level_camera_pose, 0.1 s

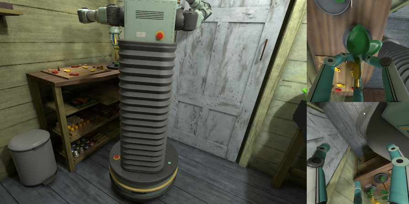R 136 -54 1229, 0 100 0, -100 0 8, 142, tips 0 -82 147, 71 41 147, -71 41 147. L -346 96 1542, 1 100 3, 100 -1 7, 20, tips 0 19 146, 19 -11 146, -11 -7 146. Base. Camera 1117, 2 39 92, 100 -6 0
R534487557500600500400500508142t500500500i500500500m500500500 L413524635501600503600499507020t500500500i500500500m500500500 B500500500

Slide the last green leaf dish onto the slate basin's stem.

R534486557 L413526636501600503600499507006t500492496i489506495m509505496
